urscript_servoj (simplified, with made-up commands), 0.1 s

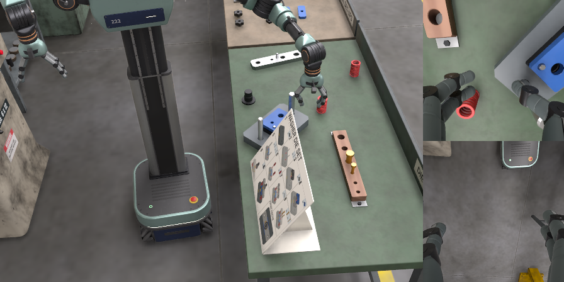R joints -7 146 123 -41 56 111, 398 -331 1360, 0 0 -100, 0 100 0, 126, tips 0 -75 146, 12 74 147, -12 74 147. L joints -2 64 72 66 -79 61, 394 644 1051, 3 1 -100, -23 -97 -2, 49, tips 0 34 145, 12 -33 146, -12 -33 147. Torso joints 940. Base. Camera 1863 133 2358, -71 5 -70, 14 99 -7
right: servoj([-0.1196, 2.5561, 2.1515, -0.7150, 0.9818, 1.9407])
right: rq_move(0)
right: set_thumb([0.000, -0.075, 0.146])
right: set_index([0.012, 0.074, 0.147])
right: set_middle([-0.012, 0.074, 0.147])
left: servoj([-0.0301, 1.1227, 1.2566, 1.1443, -1.3747, 1.0568])
left: rq_move(156)
left: set_thumb([0.000, 0.034, 0.145])
left: set_index([0.012, -0.033, 0.146])
left: set_middle([-0.012, -0.033, 0.147])
set_torso([0.940])
set_base([0.000, 0.000, 0.0000])

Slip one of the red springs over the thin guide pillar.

right: servoj([-0.1154, 2.5528, 2.1553, -0.7196, 0.9837, 1.9449])
left: servoj([-0.1257, 1.1857, 1.1212, 1.2665, -1.2696, 1.0423])
left: rq_move(154)
left: set_index([0.012, -0.034, 0.146])
left: set_middle([-0.012, -0.032, 0.147])
